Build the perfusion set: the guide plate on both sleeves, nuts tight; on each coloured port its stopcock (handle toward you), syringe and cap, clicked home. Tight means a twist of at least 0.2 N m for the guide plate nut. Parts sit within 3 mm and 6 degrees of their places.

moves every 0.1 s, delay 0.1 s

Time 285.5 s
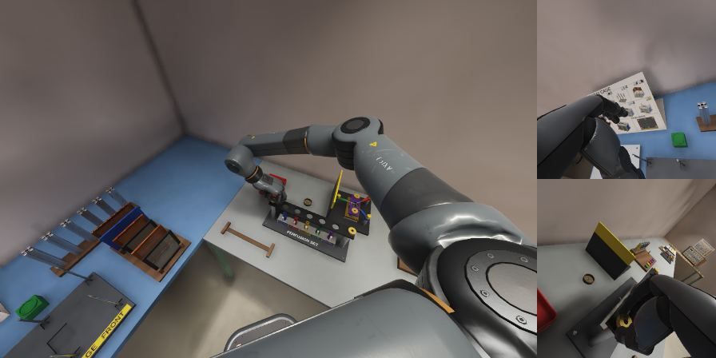C548 R504641356504600498591496459016t516529623i525562624m506562625r487540561e547561327 L334590257500600500600500506096t517513622i529394623m506393625r482393621e401503189 E483548

R501498501501557500500
R502499501501557499500r500501498
R502499501501557499500
R502499501501558500500
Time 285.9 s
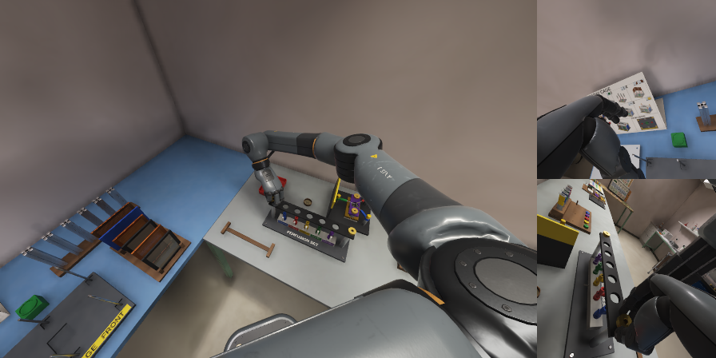C548 R505641356502600496529496404016t516529623i525562624m506562625r487541558e554569325 L334590257500600500600500506096t517513622i529394623m506393625r482393621e401503189 E483548

R503499501501558500500r500501498
R503499500500557500500
R502499500501557500500
R502499500501558499500
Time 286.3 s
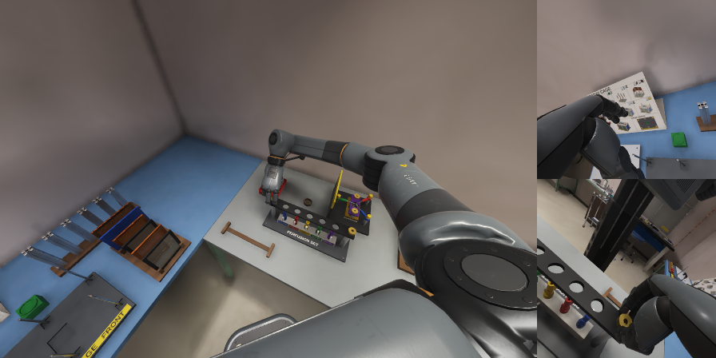C548 R505641356498600496447496415016t516529623i525562624m506562625r487542556e576572319 L334590257500600500600500506096t517513622i529394623m506393625r482393621e401503189 E483548

R502500500501558499500 L501499500
R502500500501556500500
R502500499501552500500
R502500499501532500500
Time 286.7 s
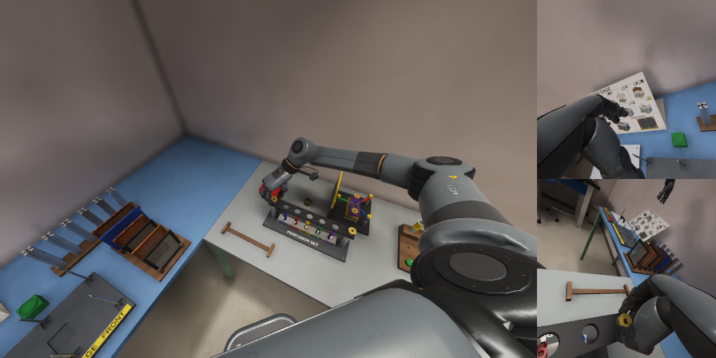C548 R505641356497600499402496483016t516529623i525562624m506562625r486542556e595568309 L335590257500600500600500506096t517513622i529394623m506393625r482393621e401503189 E483548

R501500499501511501500 L500500500
hold
hold
Rt504522492i499488496m500486494
